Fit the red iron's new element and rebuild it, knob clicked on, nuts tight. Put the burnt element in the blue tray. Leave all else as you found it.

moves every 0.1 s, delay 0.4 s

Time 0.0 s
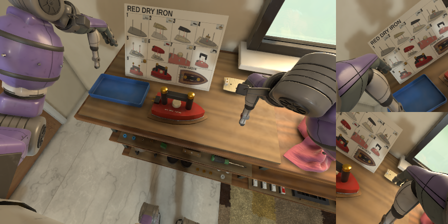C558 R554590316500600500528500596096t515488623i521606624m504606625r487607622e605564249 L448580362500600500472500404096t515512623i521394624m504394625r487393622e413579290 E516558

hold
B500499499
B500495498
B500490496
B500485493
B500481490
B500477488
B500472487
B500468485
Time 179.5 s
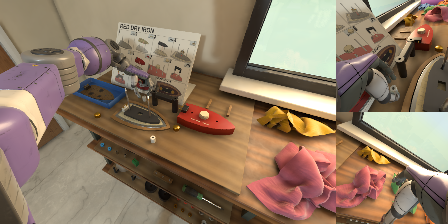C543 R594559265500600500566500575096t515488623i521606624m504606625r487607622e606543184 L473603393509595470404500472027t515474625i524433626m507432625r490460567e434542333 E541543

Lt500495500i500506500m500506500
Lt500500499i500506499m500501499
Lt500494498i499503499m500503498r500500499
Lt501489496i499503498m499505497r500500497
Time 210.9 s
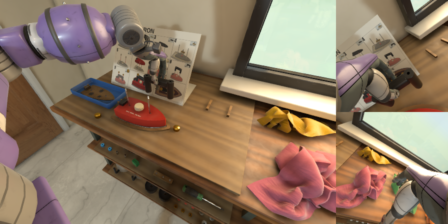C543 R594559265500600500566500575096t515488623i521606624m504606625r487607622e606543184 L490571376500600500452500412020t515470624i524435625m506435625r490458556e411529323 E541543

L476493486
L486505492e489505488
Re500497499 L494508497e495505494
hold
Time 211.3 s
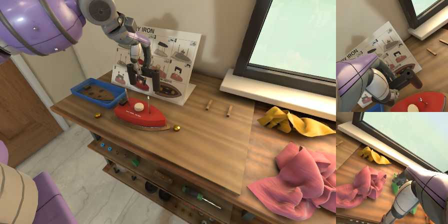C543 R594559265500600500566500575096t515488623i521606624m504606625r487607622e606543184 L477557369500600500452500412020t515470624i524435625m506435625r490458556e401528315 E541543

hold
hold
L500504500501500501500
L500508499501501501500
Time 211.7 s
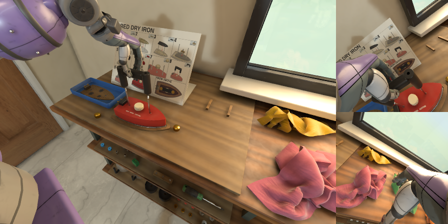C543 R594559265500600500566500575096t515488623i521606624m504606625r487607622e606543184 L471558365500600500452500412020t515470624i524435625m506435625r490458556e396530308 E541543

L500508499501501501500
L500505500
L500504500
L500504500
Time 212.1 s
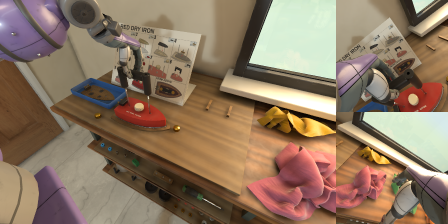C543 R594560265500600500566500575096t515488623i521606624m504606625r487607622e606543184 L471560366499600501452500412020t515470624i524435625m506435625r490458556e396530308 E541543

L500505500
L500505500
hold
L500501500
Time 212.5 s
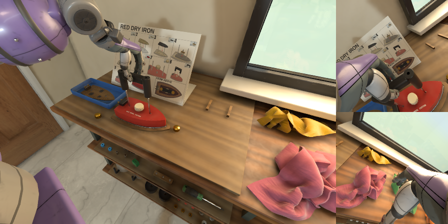C543 R594560265500600500566500575096t515488623i521606624m504606625r487607622e606543184 L471562365499600501451500413020t515470624i524435625m506435625r490458556e396530308 E541543

hold
hold
L501499500
L501500500
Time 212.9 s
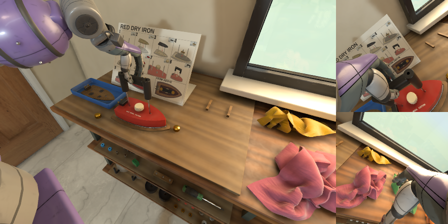C543 R594560265500600500566500575096t515488623i521606624m504606625r487607622e606543184 L471564365499600501451500413020t515470624i524435625m506435625r490458556e395530307 E541543

L501504500500501500500
L500507500
L499506500
hold
hold
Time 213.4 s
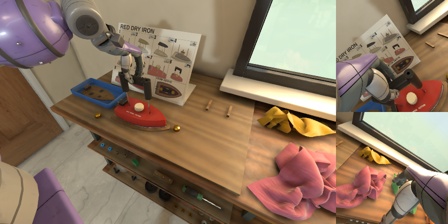C543 R594560265500600500566500575096t515488623i521606624m504606625r487607622e606543184 L472564365499600501451500413020t515470624i524435625m506435625r490458556e395530308 E541543

hold
Lt500481494i498510497r500499500
L500504500
L500516500
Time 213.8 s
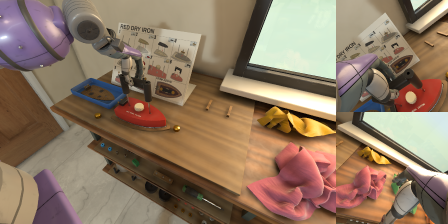C543 R594560265500600500566500575096t515488623i521606624m504606625r487607622e606543184 L472566365499600501450500413020t515470624i524435625m506435626r490458556e395530307 E541543

L500528500
L500533500
L500532500
L500524500
L500515500t501487496i500507498m500507497
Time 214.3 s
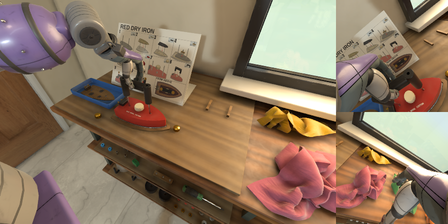C543 R594560265500600500566500575096t515488623i521606624m504606625r487607622e606543184 L472571366498600501450500413020t515470624i523435625m506435626r490457556e395530307 E541543

Lt500497499i500502499m500502499
Lt500501500i500499500m500499500
Lt500501500i500498500m500498500
Lt500501500i500498500m500498500
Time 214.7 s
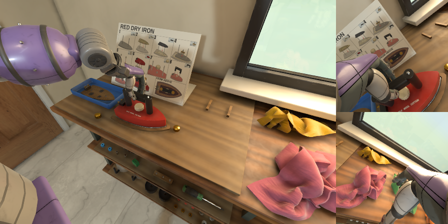C543 R594560265500600500566500575096t515488623i521606624m504606625r487607622e606543184 L472582365499600501450500413020t515470624i523435625m506435625r490457556e394531306 E541543

Lt500502500i500497500m500497500
Lt500507500i500494500m500495500r500501502
Lt500506500i500496500r500501505
Lt500504500i500498500r500501505
Lr500501505
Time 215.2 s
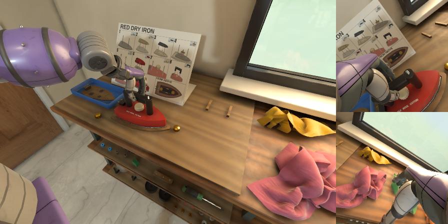C543 R594560265500600500566500575096t515488623i521606624m504606625r487607622e606543184 L472583366499600501450500413024t515472625i523433625m506433625r490457556e394531306 E541543

Lr500501505
Lr500501505
Lr500501504
hold
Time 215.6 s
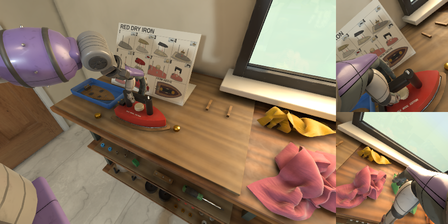C543 R594560265500600500566500575096t515488623i521606624m504606625r487607622e606543184 L472583366499600501450500413035t514478625i523428625m506428625r490458560e394531306 E541543

hold
L500484500
L499467500
L495459500500503500500e497502497
L488464500500507500500e495503493
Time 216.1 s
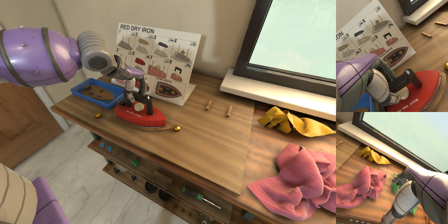C543 R594560265500600500566500575096t515488623i521606624m504606625r487607622e606543184 L472583366499600501450500413035t514478625i523429625m506428625r490459566e394531306 E541543

L473478501500512500500e488505483
L459493501499516500500e484507473
L452509500499518500500
L452518500499518500500
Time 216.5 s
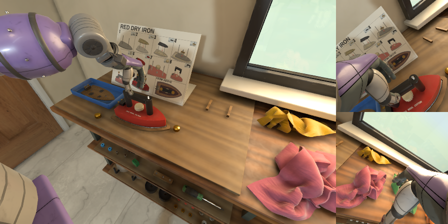C543 R594559265500600500566500575096t515488623i521606624m504606625r487607622e606543184 L471572365499600501449501414035t514478625i523429625m506428625r490460566e394530306 E541543

L454525501500519500500
L457529501500519500500
L459533501500518500500e497510490
L463535501500518500500e500510498
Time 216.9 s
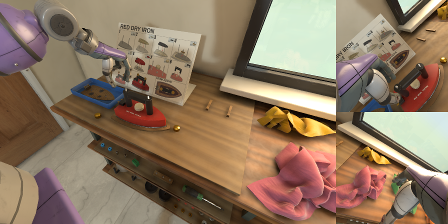C543 R594560265500600500566500575096t515488623i521606624m504606625r487607622e606543184 L457568366499600501433500426035t514478625i523429625m506428625r490460566e388533297 E541543

L468539501500519500500e502510502
L474541500500518501500
L483536501500514501500
L491527500500509501500
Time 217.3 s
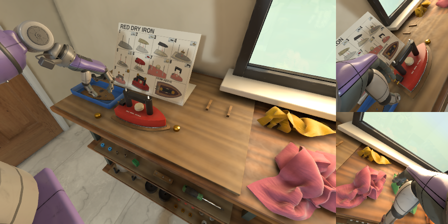C543 R594560265500600500566500575096t515488623i521606624m504606625r487607622e606543184 L439579366500600501416500446035t514478625i523429625m506428625r490460566e385536289 E541543

L497514500500504500500
L499505500
L500501500
hold
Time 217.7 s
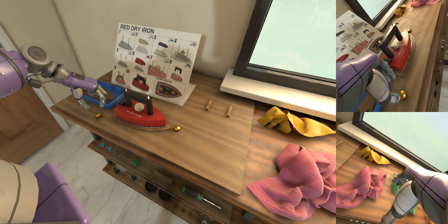C543 R594560265500600500566500575096t515488623i521606624m504606625r487607622e606543183 L428595366500600500405500468035t514478625i523429625m506428625r490460566e386539291 E541543

hold
hold
L499510501
L499519501t501497500i501502500m500503500
L499521501t501494500i501504500m500505500
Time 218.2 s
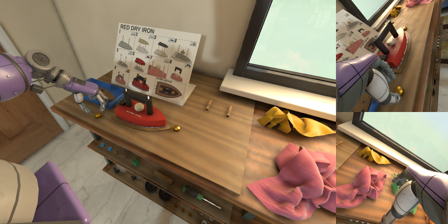C543 R594560265500600500566500575096t515488623i521606624m504606625r487607622e606543184 L427599367500600500404500471035t514478625i523429625m506428625r490460566e387539292 E541543

L500515501m500505500
L500508500t500495500i500504500m500505500
Lt500495500i500504500m500505500
Li500504500m500505500
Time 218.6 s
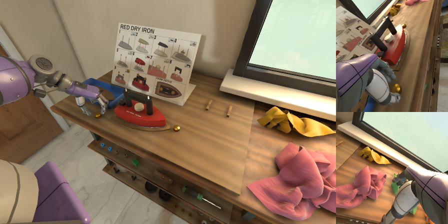C543 R594560265500600500566500575096t515488623i521606624m504606625r487607622e606543184 L427604367500600500404500471032t515477625i524429625m506430625r490460566e387540293 E541543

L500500500t499500500i500504501m500506500
Li500504500m500500499
Lt500501499i500505500m500500499
Li500506499
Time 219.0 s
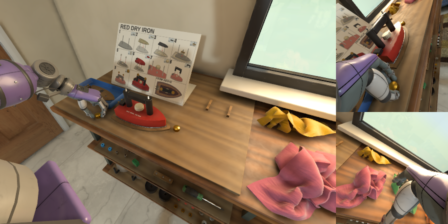C543 R594560265500600500566500575096t515488623i521606624m504606625r487607622e606543184 L427607367500600500404500471021t515471625i524435625m506436626r490460566e388540294 E541543

Lt500494499i499502499m500503499
Lt501488498i499503499m500506499r500500498
Lt502484496i498504498m500507498r500500497
Lt502486496
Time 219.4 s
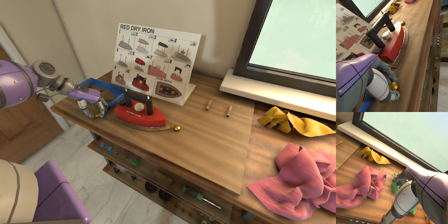C543 R594560265500600500566500575096t515488623i521606624m504606625r487607622e606543184 L427607367500600500404500471020t515473625i524439626m506436625r490460566e388540294 E541543

L500496500i499506498r500500497
L501490500t501488497i499507498m500507497r500500497
L504478501500497500500
L509467501500493500500t500488497r500500497e496498492
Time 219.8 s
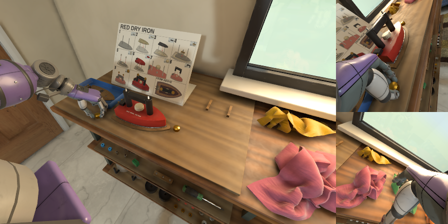C543 R594560265500600500566500575096t515488623i521606624m504606625r487607622e606543184 L426607367500600500404500471017t515470624i524439625m506438625r490460564e388540294 E541543

L516459502500490500500t500487496e496497492
L523455503500489500500t501485496i499507498m499508497r500499497e498495497
L529455505500488500500t501483495i499508498r500499497
L533458505500488500500t502482494m499509496
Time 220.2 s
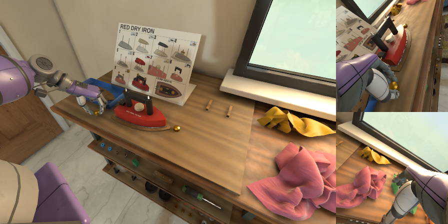C543 R594560265500600500566500575096t515488623i521606624m504606625r487607622e606543183 L428601367500600500405500468017t515471624i524439625m506438625r490459561e387539293 E541543

L537462505500487500500t502482495i498508497m500509496r500499498
L538465505500488500500t502483495
L541469506500488499500
L540476506500489499500
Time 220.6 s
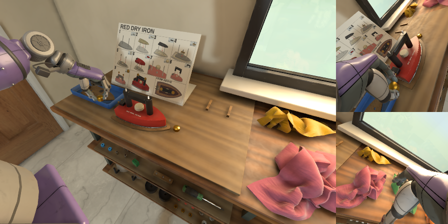C543 R594560265500600500566500575096t515488623i521606624m504606625r487607622e606543184 L437583368500600501412500453016t515470624i524439625m506438625r490459557e386537292 E541543

L531491504500492499500
L519503502500495499500
L508506501500497500500
L503503500500499500500
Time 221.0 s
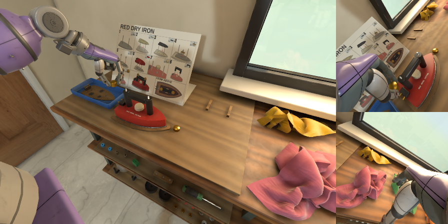C543 R594560265500600500566500575096t515488623i521606624m504606625r487607622e606543184 L453569370500600501421500439016t515470624i524439625m506438625r490458556e389533298 E541543

hold
hold
L499507501
L500514501499500499500
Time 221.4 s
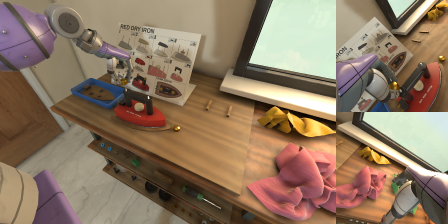C543 R594560265500600500566500575096t515488623i521606624m504606625r487607622e606543184 L461569371500600500425500434016t515470624i524439625m506438625r490458556e392531302 E541543

L500514500e498503499
L500509500t500485496i499507498m500508497r499499500e499503499
L500505500t500488497i499506498m500507497e499502499
L500504500e499500499
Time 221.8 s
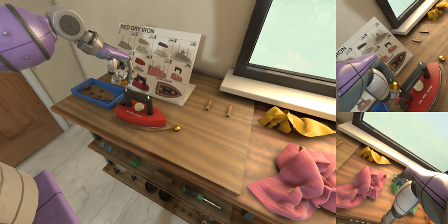C543 R594560265500600500566500575096t515488623i521606624m504606625r487607622e606543184 L461571372500600500425501434016t515470624i524439625m506438625r490458556e392531302 E541543

L500506500e499500499
L500506500i499505499e499500499
L500504500e499500499
Le499500500
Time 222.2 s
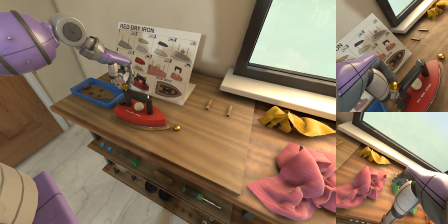C543 R594559265500600500566500575096t515488623i521606624m504606625r487607622e606543184 L461574371501600500425501434017t515471624i524439625m506438625r489457556e391531302 E541543

hold
hold
L500501500500520501500
L500501500501539501500
L500501500500549501500t501487496i499506498
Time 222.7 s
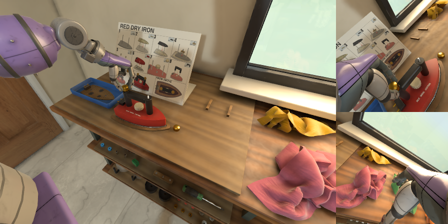C543 R594559265500600500566500575096t515488623i521606624m504606625r487607622e606543184 L461576371501600500425501434017t515471624i524439626m506438625r489457556e391532302 E541543

L500501500500551500500t501485496i499507498m500508497
L500500500500552500500t501483495i499508497m500509496
L500500500500553500500
L500500500500553500500e537492535
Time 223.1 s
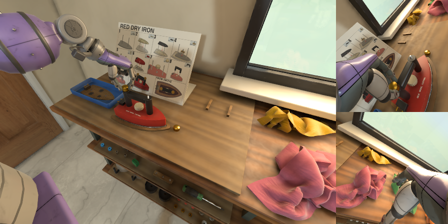C543 R594559265500600500566500575096t515488623i521606624m504606625r487607622e606543184 L461576371500600500407500464017t515470624i524439626m506438625r489457556e393531305 E541543

L500500500500552500500
Re500498499 L500500500501552501500e543491529
L500500499501552501500
L500499500500548501500
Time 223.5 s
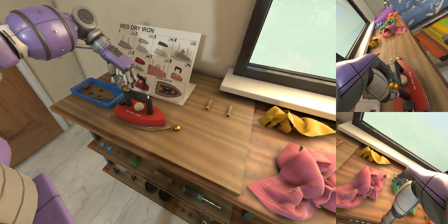C543 R594559265500600500566500575096t515488623i521606624m504606625r487607622e606543184 L460576371500600500407501536016t515470624i524439625m507438625r489457556e404529317 E541543

L501500500500545501500e532494516
L501500500500535502500t500489497i499504499m499505498e522489510
Lt500498500i500501500m500501500
Lt499501500i500499500m500499500
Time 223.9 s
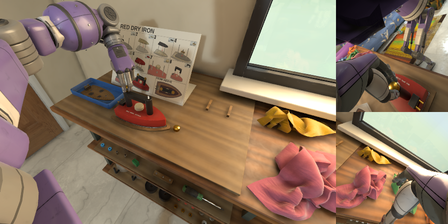C543 R594560265500600500566500575096t515488623i521606624m504606625r487607622e606542183 L460577371501600500455500589017t515471625i524440625m507439625r489457556e420527329 E541543

Lt499501500i500499500m501498500
L500500500500490500500t499501500i500498500m500497500
L500500500500469500500t499502500i500497500m500497500
Re500501500 L499501500500451500500t499506499i500492500m500493500r500501503e467502485
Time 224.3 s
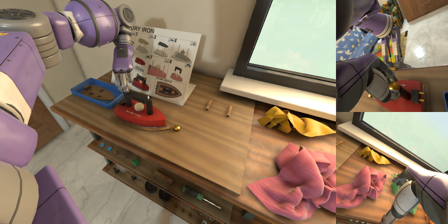C543 R594559265500600500566500575096t515488623i521606624m504606625r487607622e606542183 L460577371500600500492500600018t516472625i524439625m506438625r489457556e430524333 E541543

L499500500500443500500r500501505
L499500500500442500500t500502499r500501505
L500500500500441500500i499498500r501501505
L500500500501441499500r501501505
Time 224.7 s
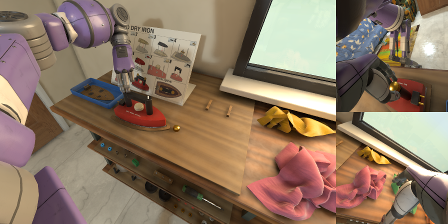C543 R594560265500600500566500575096t515488623i521606624m504606625r487607622e605542183 L461577371500600500465500594024t515474625i524436625m506435625r489457556e427525332 E541543

L500499500501442499500r501501504
L499499500501442499500r500501503e465516460
L500500500500444499500
L500500500501445499500
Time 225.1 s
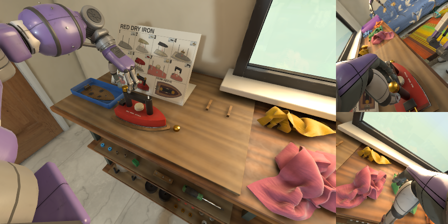C543 R594560265500600500566500575096t515488623i521606624m504606625r487607622e606543183 L461577371499600500408499538033t515478624i524430625m507430625r490458562e409528321 E541543

L500499500501448499500e486507478
L500499500501450499500
L501499500501448499500
L501500500501448500500
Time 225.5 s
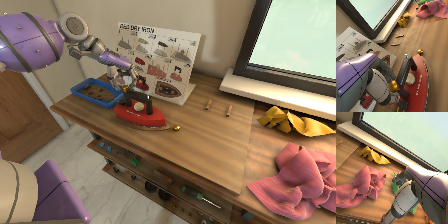C543 R594559265500600500566500575096t515488623i521606624m504606625r487607622e606543184 L461577371499600499409499459033t515477624i523429625m507430625r490460566e395533307 E541543

L501500500501445500500
L500500501500443500500
L500500501500443500500
L500500500500441501500
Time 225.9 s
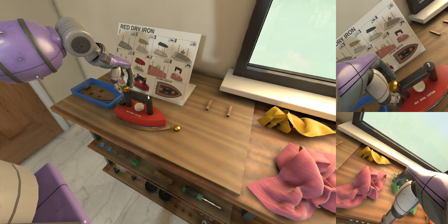C543 R594560265500600500566500575096t515488623i521606624m504606625r487607622e606543184 L460577371500600500459500409033t515477624i523429625m507430625r490460566e391534302 E541543

L500500500499440501500
Re500499500 L500500500499442501500t500501501i500501500e543488535
L501501499499444501500t500496501i500505500m500504501
Re500500500 L501499499499447501500e539478523
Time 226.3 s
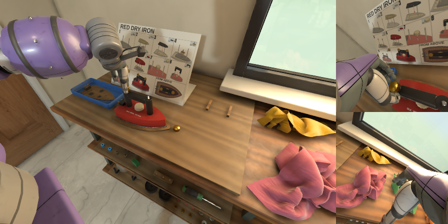C543 R594560265500600500566500575096t515488623i521606624m504606625r487607622e606543184 L460577372501600500537500407033t515477624i523429625m507430625r490460566e399531312 E541543

L500500499499456501500t500494500i500505500m500505500e533475516
L499497501500475501500t500494500i500505500m500506500
Lt500494500i500505500m500506500
L499500499t500495500i500506500m500506500
